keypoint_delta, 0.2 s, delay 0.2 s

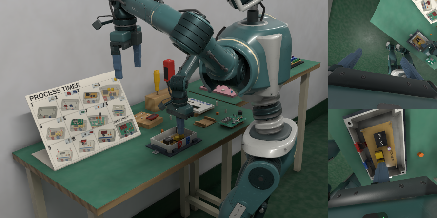R 37 770 1606, 1 100 1, -70 0 71, 0. L -122 379 1238, 0 100 0, 40 0 92, 110. Base. Camera 818, -2 38 92, 100 4 0

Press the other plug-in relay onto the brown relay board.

R500504500 L500500500 B500500500
